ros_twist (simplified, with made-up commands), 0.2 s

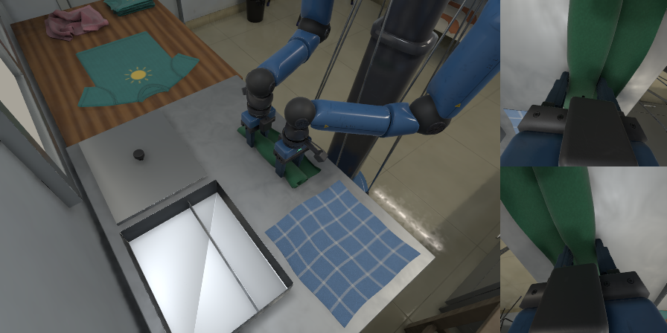R 309 -172 13, 0 0 -100, 98 -18 0, 44. L 325 -29 14, 0 0 -100, -98 18 0, 56. Base. Camera 787 235 729, -43 -39 -81, -69 72 2

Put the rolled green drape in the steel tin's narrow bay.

right_twist: {linear: {x: 0.006, y: 0.000, z: -0.001}, angular: {x: 0.00, y: 0.00, z: 0.00}}
right_gripper: {position: 0.042}
left_twist: {linear: {x: -0.023, y: 0.007, z: 0.000}, angular: {x: 0.00, y: 0.00, z: 0.00}}
left_gripper: {position: 0.023}
cmd_vel: {linear: {x: 0.000, y: 0.000}, angular: {z: 0.00}}
